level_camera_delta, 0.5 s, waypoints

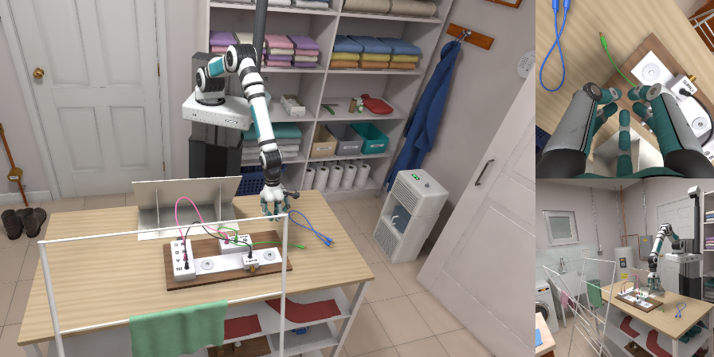R 143 935 1079, 18 98 -11, -98 17 -13, 25, tips 0 -21 146, 20 -6 145, 12 16 145, -12 16 146, -19 -6 145. Base. Camera 1096, 7 57 82, 99 -12 0

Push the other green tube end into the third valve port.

R545545507509523456505t500498501i502499501m502502501r498502501l497499501 B500500500
